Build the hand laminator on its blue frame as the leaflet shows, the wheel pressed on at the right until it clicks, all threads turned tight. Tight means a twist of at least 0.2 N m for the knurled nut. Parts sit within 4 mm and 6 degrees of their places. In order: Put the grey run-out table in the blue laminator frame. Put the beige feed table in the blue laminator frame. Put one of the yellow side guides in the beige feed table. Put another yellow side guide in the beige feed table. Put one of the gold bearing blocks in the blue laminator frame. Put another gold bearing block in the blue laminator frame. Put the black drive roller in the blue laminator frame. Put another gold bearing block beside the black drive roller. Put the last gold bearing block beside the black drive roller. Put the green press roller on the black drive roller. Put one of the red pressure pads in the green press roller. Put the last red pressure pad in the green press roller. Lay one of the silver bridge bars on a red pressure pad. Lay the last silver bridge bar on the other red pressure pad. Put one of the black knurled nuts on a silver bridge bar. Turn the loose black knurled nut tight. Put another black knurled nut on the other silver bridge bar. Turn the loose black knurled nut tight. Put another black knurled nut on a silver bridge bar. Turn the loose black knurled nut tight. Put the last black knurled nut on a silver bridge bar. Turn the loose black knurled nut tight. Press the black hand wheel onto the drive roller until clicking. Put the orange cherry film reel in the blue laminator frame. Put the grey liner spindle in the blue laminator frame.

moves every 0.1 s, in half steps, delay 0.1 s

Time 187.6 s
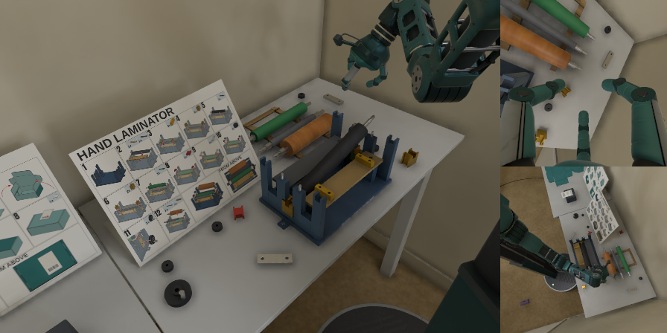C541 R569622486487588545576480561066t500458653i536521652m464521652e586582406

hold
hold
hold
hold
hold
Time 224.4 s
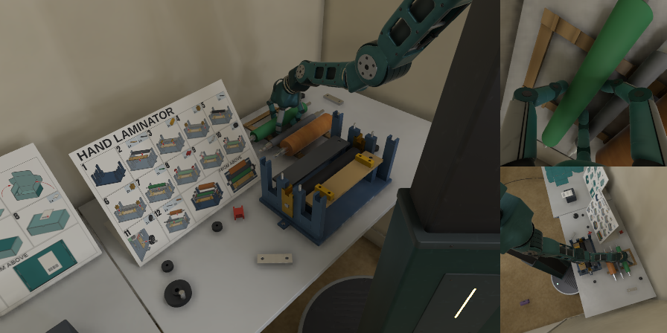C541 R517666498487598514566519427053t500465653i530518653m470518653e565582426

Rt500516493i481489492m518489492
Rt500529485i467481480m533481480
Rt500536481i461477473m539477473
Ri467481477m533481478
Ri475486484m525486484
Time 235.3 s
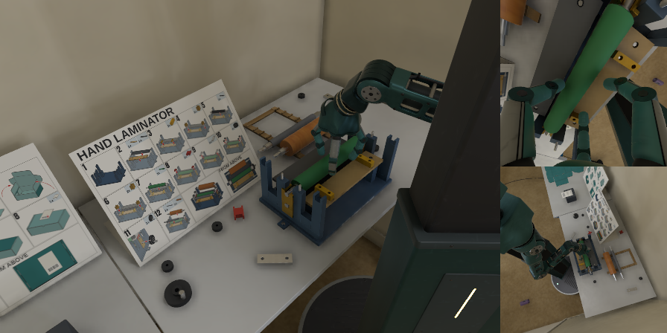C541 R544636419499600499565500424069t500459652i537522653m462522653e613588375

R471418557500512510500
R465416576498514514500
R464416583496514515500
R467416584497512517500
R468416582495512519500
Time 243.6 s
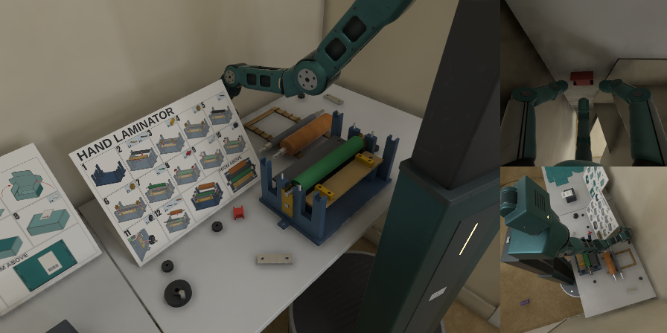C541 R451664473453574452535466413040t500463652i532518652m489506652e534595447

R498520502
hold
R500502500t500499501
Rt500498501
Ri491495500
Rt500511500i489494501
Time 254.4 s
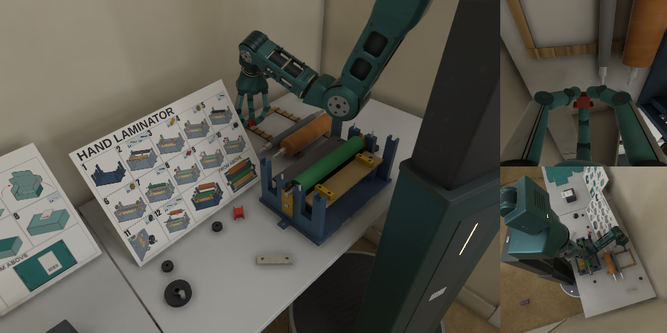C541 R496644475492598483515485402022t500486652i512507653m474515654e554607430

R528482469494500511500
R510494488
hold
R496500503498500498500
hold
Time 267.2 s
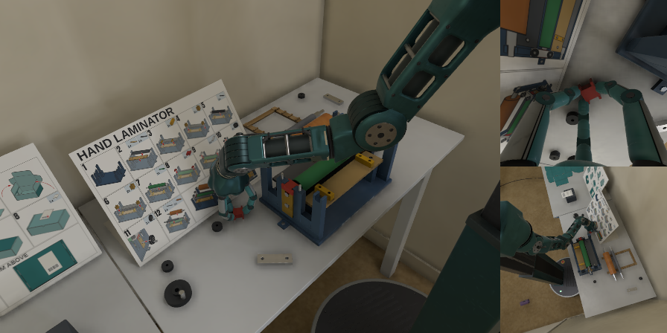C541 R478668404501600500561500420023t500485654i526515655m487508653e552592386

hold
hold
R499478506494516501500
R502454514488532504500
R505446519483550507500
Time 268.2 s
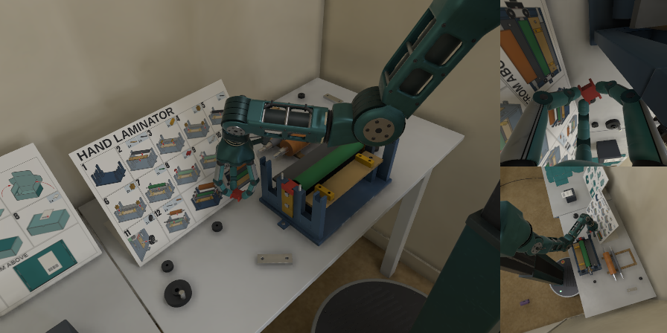C541 R481652411484597480498479402022t500486651i526515655m488507652e554592392

R514468526475572508500
R516472526473570508500
R518478525473570510500
R520480525475570510500
R522482525475570510500
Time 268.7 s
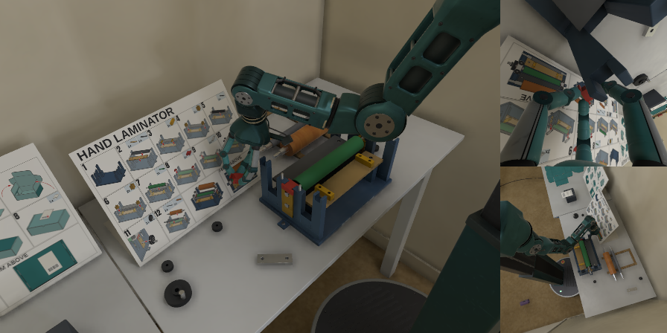C541 R484645417459588476443455431022t500486651i526515655m488507652e560594395

R524486523475570510500
R526490522475572510500
R526490522473572510500
R529492520474570512500
R533494517474570512500
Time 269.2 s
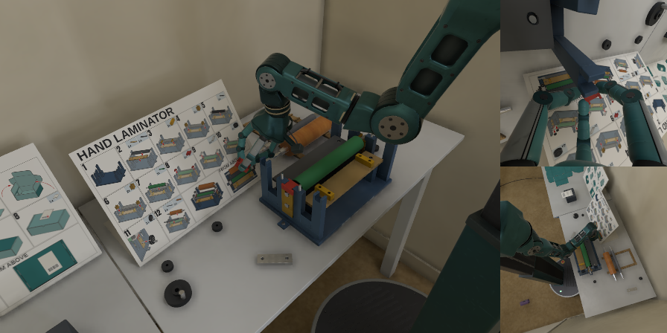C541 R490641424439579491422438492022t500486651i526515655m488507652e569597395

R535494517473570510500
R539494516471570509500
R545496517469570507500
R547496517468570505500
R551494516468568503500
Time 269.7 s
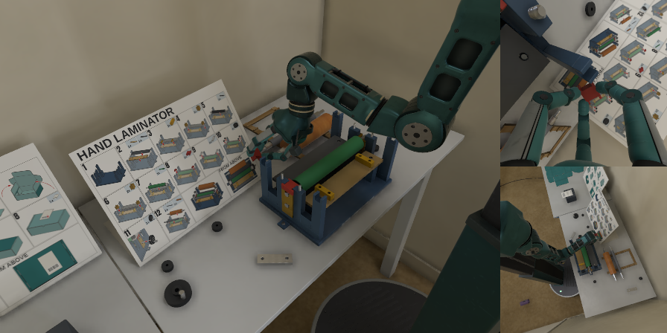C541 R501639429434574514443439555022t500486651i526515655m488507652e580599390

R555492516466568503500
R559490515466568503500
R561490515464568502500
R561490515464568502500
R563490514464566502500
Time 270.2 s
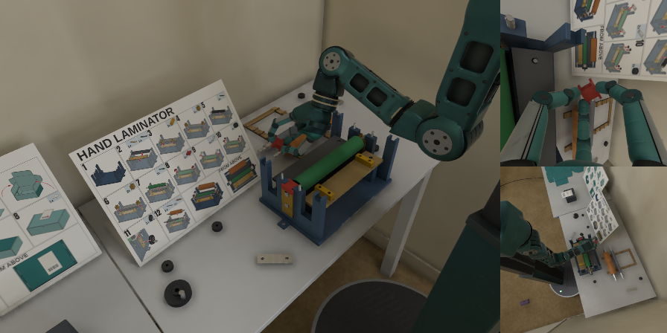C541 R517637433447580528494463593022t500486651i526515655m488507652e588599383

R563488514464566502500
R563488512464568502500
R561488513464568502500
R561488513466568501500
R559486513466568501500
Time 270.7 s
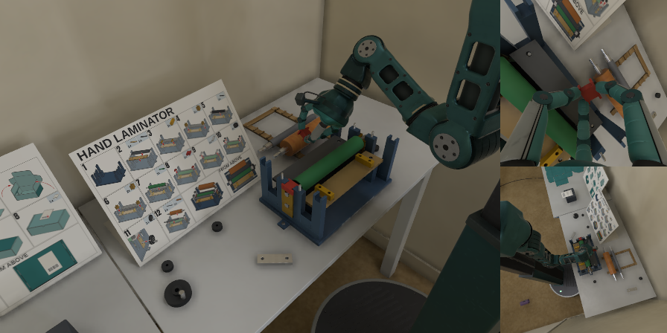C541 R534634437463589528553496585022t500486651i526515655m488507652e590599376

R558488511466568501500
R559488513466568501500
R561488515466568501500
R561488515466568501500
R561490515468568501500
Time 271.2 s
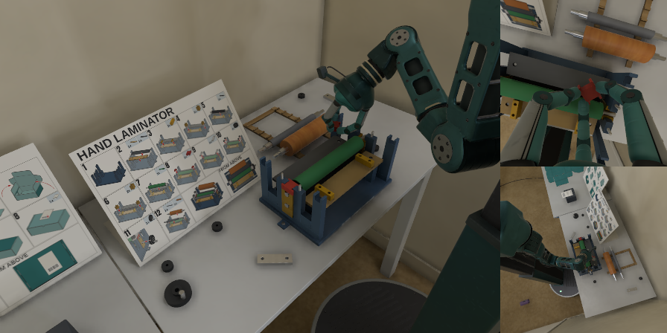C541 R551630440476596517592518534022t500486651i526515655m488507651e588599374

R559492515468568501500
R557496513468566501500
R544510509476552502500
R529522506484534501500
R514518502492516499500
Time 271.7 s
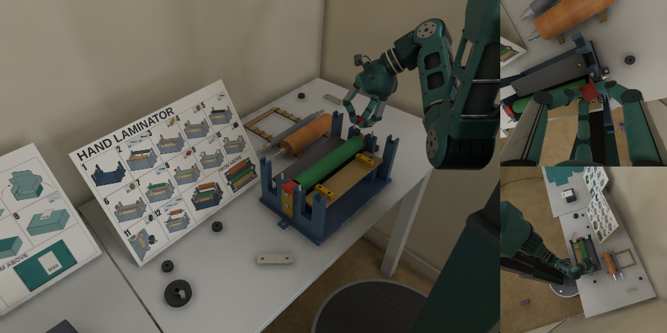C541 R565631442478598503594522475022t500486651i526515655m488507651e586599374

hold
hold
hold
R500504500505502495500
R500510500507504493500
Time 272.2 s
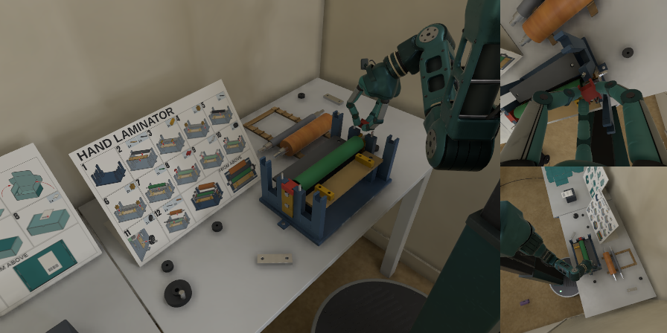C541 R566632443479598502593520470022t500486651i526515655m488507651e586599373

R500512500505502495500
R500512500
R500510500
R500508500
R500506498
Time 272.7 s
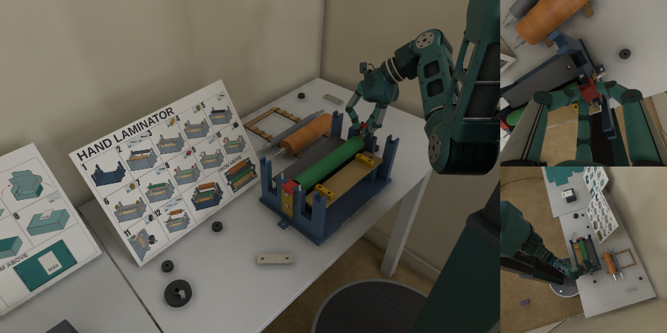C541 R566635443482598505594518470022t500486651i526515655m488507651e586598371

hold
R499502496
hold
R500506498501500496500
R498510498502502488500
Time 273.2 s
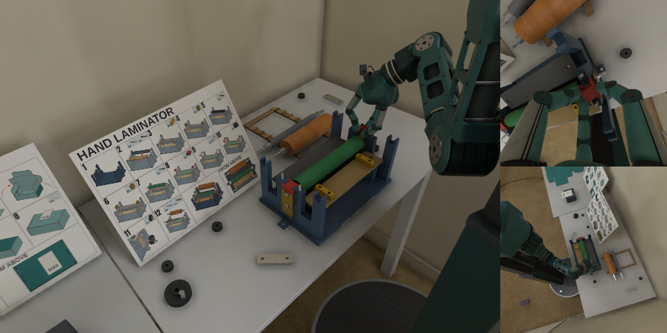C541 R566636442483598505594518470022t500486651i526515655m488507651e586598370

R492510501497502470500
R488508502495502458500t500499502i492496495m499500502
R492504503497502470500t500499504i491495495m499501504
Rt500499504i490494495m500500503
R500502500500500498500t500501502i486492493m501499502
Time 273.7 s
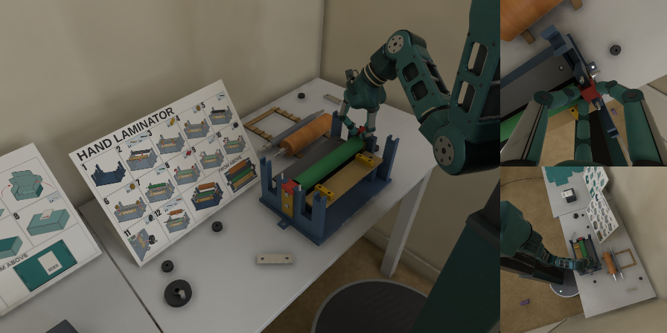C541 R565638442507600504595495468024t500485654i527515653m487508654e589599373

Rt500503499i482490492m502499500
Rt500504497i480489492m502499499
hold
R500500502
R500486502t500502497i493496499m501499497
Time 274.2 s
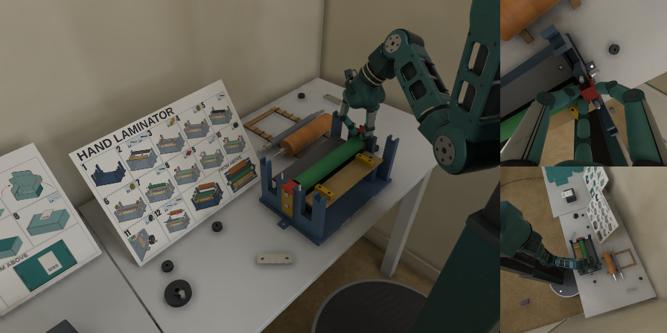C541 R565638442507600503595494468023t500485654i526515653m487508654e589599373

R500472502t500502496i490494498m502499496
R502476500t500503494i486492496
Rt500504495i482490494m503498496
R500498500t500505498i481489492m504498498
Rt500505502i480489492m505497500
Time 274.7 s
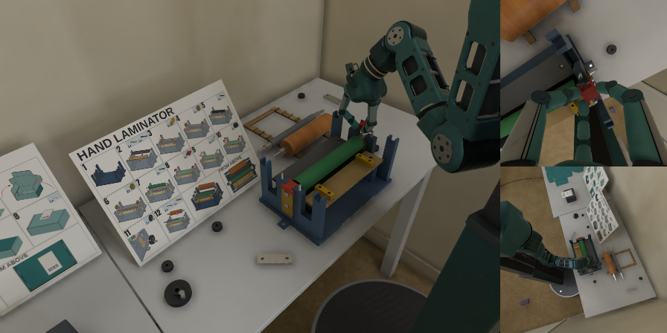C541 R566634442507600504595494468023t500486649i526515654m487508651e589599374

R500500500500500502500
R502498502498500512500
R507496503498500525500
R509494503498500529500
R506496501498500525500
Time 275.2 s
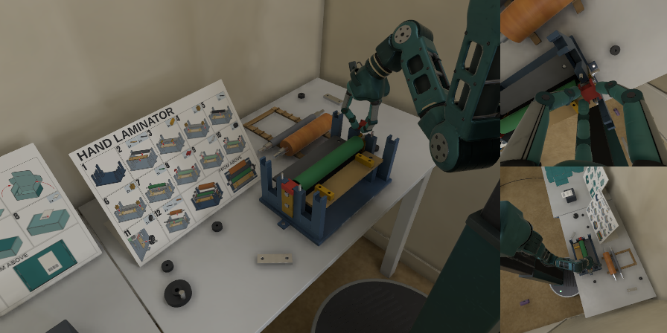C541 R566633443495600503595506468023t500486653i526515654m487507653e587599373

R502496502498500514500
R500498502
hold
hold
hold
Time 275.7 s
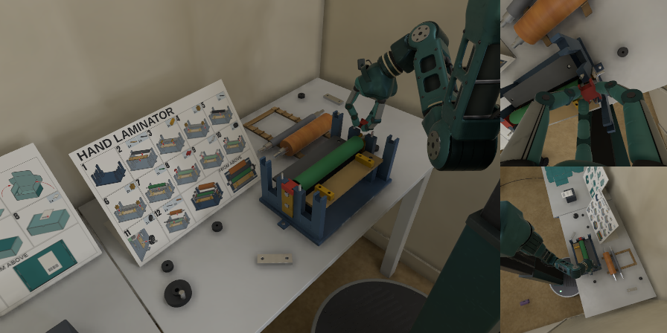C541 R566632443486599502594514468023t500486653i526515654m487507653e586599374

hold
R502502498
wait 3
R500502500
R500506500
R500510500
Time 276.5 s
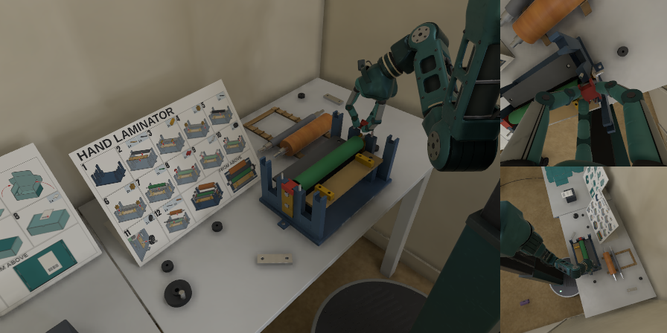C541 R566633443486599502594514468023t500486653i526515654m487507653e586599373

R500512500
R500510500
R500508500
R498504498
R497502496
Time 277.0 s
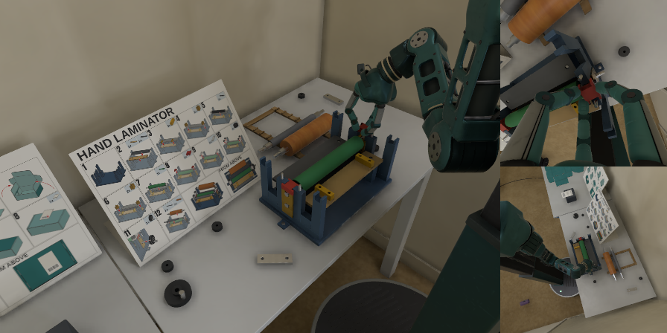C541 R566636443486599502594514468023t500486653i526515654m487507653e586599372

R499502496
R502504498
R500506498501500496500
R498508498500500488500
R494510501497502470500
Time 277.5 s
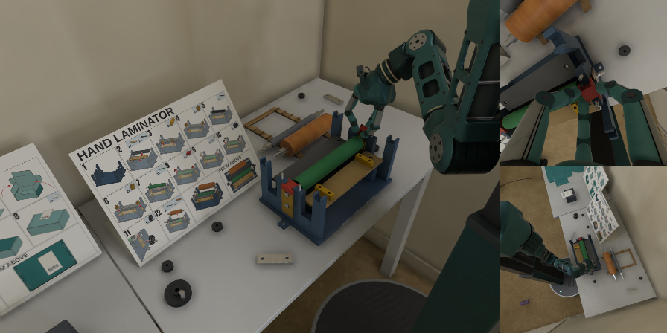C541 R566637442490599502594510468023t500486653i526515654m487507653e587598371

R490510504495502458500
R492506503497502470500
hold
Rt500501498i493496496m501499499
Ri489494495
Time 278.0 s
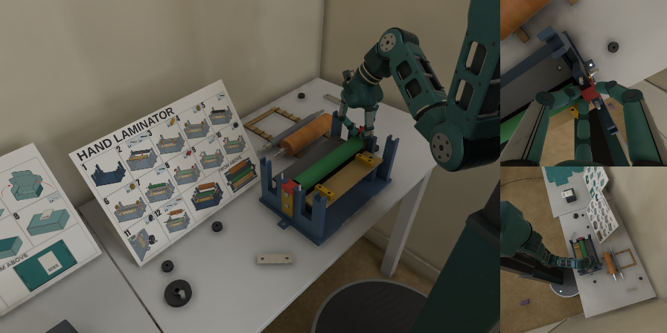C541 R565638443510599500594490467023t500486653i526515654m487507653e589599375

Rt500501497i487493494m502499498
Rt500502497i483490492m503498498
Rt500503498i480489491m504498498
Rt500504500m505497498
Rt500493500i500500498m492504499
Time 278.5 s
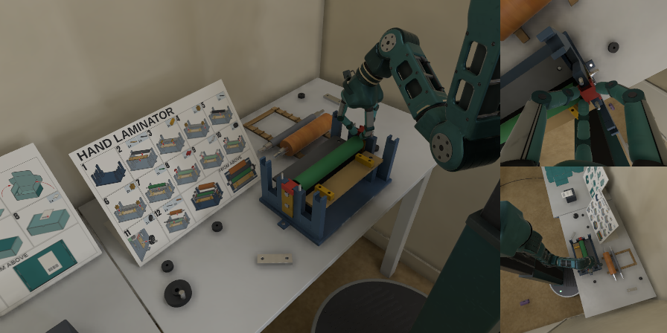C541 R565638443510599500594491467023t500485651i526515653m487508652e589599375

Rt500488499i508505498m491505499
Rt500488496i510506497m491505498
Rt500488497i513507499m490506499
Rt500499501i507504501m497502501
Rt500503503i502501502m501499502
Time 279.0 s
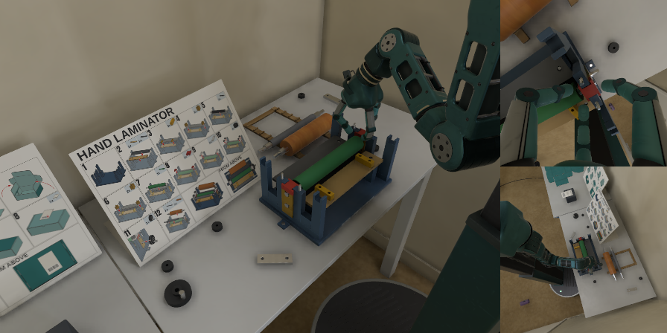C541 R565638443510599500594491467051t500470649i538522651m476514651e589599375

Rt500506504i498499502
Rt500504502
R498500500500500498500i498499500m502499500
hold
R500500500
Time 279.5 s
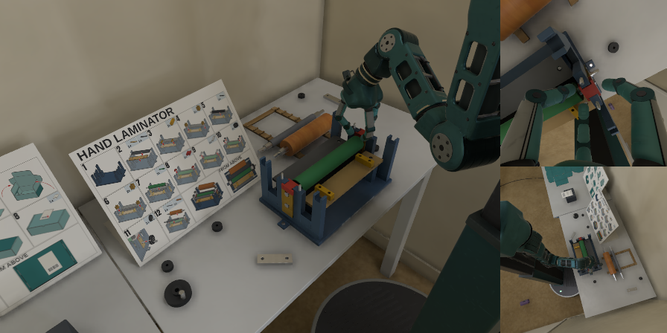C541 R565638443511599500594490467042t500476653i536521653m479512652e589599375

hold
hold
R500488500
R500478500
R500484500
hold
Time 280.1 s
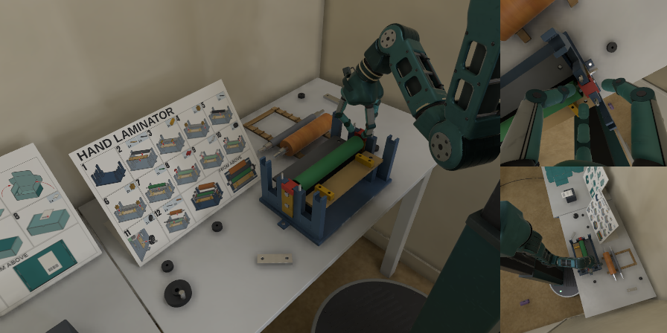C541 R565635443511599500594490467042t500476653i535520652m479512652e589599376

hold
R480494479498486500500t500493500i491495500m494504500
R458488454496470501500t500491500i493496500m492505500
R441486434494456499500
R429486422494448499500
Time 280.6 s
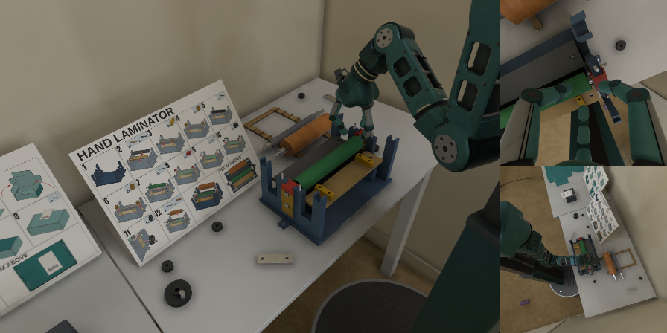C541 R557634434511599500598489486047t500469653i529517652m473516652e591599375

R420486415492442501500
R415488412490438504500
R415488412491438506500
R415488412493438505500
R415488412493438505500
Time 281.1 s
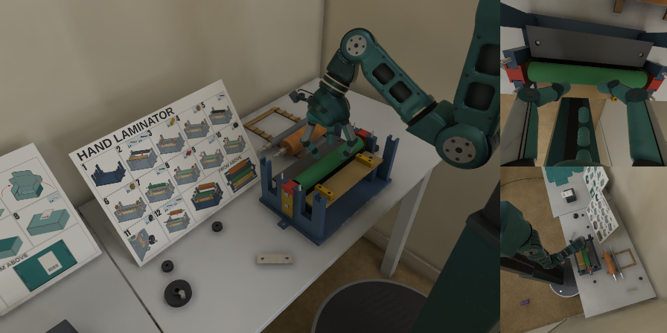C541 R535630411510600501591491541049t500467653i529516652m471517652e592599380

R415490410493438505500
R419498412494440503500
R420510415496442503500
R425530421496444503500
R434550427494446501500
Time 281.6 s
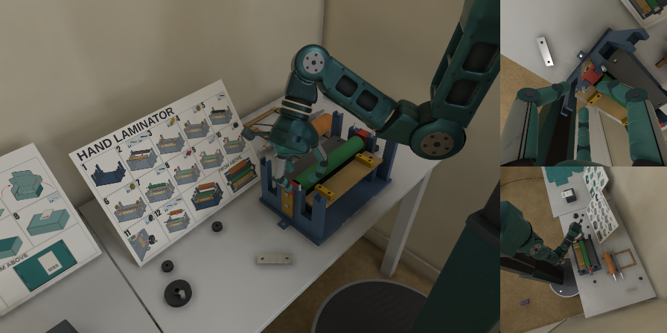C541 R514632389508600503555493583049t500467653i529516652m471517652e578599386

R447568433494448501500
R458584440495450505500
R473596444495452509500
R482598448496456511500
R492586463495466509500
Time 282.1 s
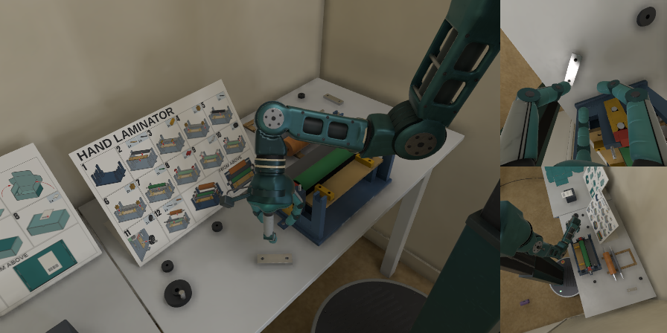C541 R504654373503600502513497599049t500467653i529516652m471517652e570598385

R499566478497478507500
R501536492
R500512498
hold
hold
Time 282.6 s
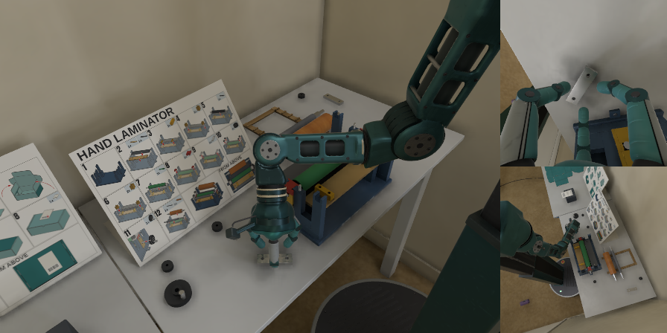C541 R503664370500600501504499600049t500467653i529516652m471517652e569597385

R500512500
R498524500
R498528500
R500526500
R502516500
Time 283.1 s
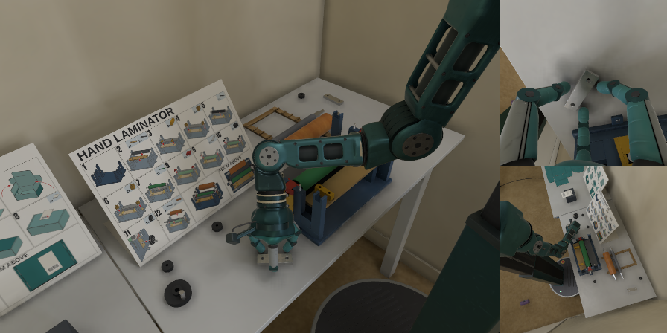C541 R503669370500600501504499600049t500468653i529516652m471517652e568597385

hold
Rt500499500
R502504502500500500500
hold
hold
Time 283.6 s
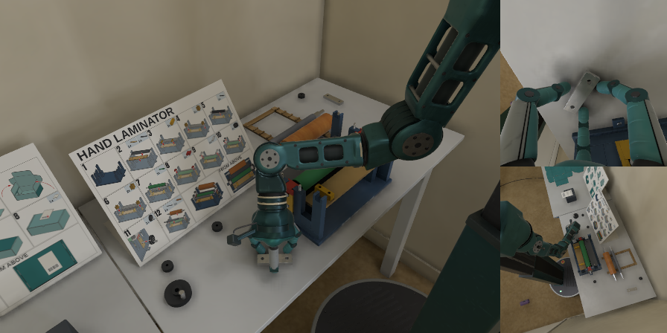C541 R503669370500600501504499600049t500468652i528516652m471516652e568597385

Rt500501500i498499500m502499500
Rt500507500i493496500m506496500
Rt500511500i490494500m510494500
Rt500511500i490494500m510494500
Rt500510500i491495500m510494500
Rt500502498i497498498m502499498
Rt500505497i493496496m505497496
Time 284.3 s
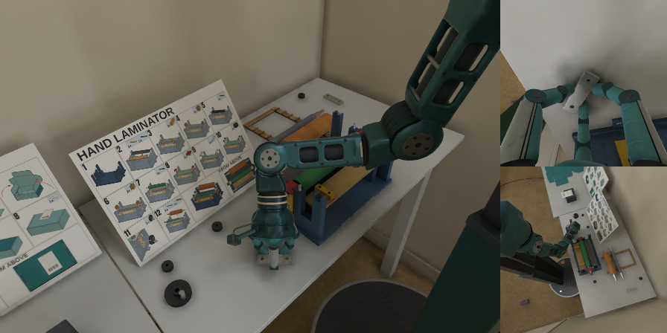C541 R503669369499600501504499600031t500475654i520512654m480512653e568597385

Rt500509495i490494493m509495494
Ri491495495m508495496
Rt500511496i492495496m508495497
Ri495496498m506496498
Ri495496498m506495498
